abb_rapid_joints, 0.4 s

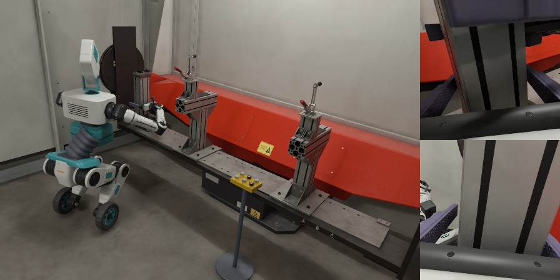R joints 53 36 -51 83 -40 47 -77, 571 -8 224, 18 98 1, 98 -18 1, 128. L joints 58 29 -85 98 -48 -27 -71, 592 -79 133, 71 -70 2, -70 -71 -1, 128. Torso joints 39. Base. Camera -1538 -1502 1043, 85 33 -41, 39 -92 7
T_ROB_R: MoveAbsJ [53.4,36.4,-50.5,83.2,-40.0,46.8,-76.9], vmax, fine, tool0;
T_ROB_R: g_MoveTo 128.0;
T_ROB_L: MoveAbsJ [57.5,29.1,-85.4,98.2,-48.1,-26.6,-71.1], vmax, fine, tool0;
T_ROB_L: g_MoveTo 128.0;
Set_torso [38.7];
Set_base [0.0,0.0,0.0];

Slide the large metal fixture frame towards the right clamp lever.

T_ROB_R: MoveAbsJ [51.9,37.6,-50.0,88.4,-39.6,47.2,-77.9], vmax, fine, tool0;
T_ROB_L: MoveAbsJ [57.7,28.8,-86.9,102.0,-48.7,-26.8,-73.4], vmax, fine, tool0;
Set_base [0.2,0.1,0.0];
